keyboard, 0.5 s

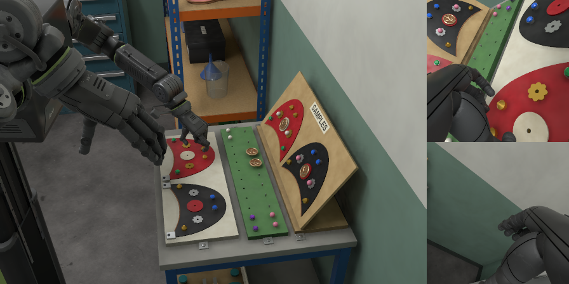R -128 377 490, 0 100 0, 100 0 -5, 81, tips 13 -10 103, 18 89 104, 3 90 105, -11 90 102, -24 88 86. L -76 887 1148, 0 100 -1, -84 0 55, 35, tips 13 -7 93, 12 -72 95, 5 -37 62, -9 -34 53, -19 -34 47. Base. Camera 923, -1 60 80, 100 2 0

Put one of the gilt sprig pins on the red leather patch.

R> d1 L> d104 r1 s24 e2 j1 x1 ring 0 0 1 little 0 0 1
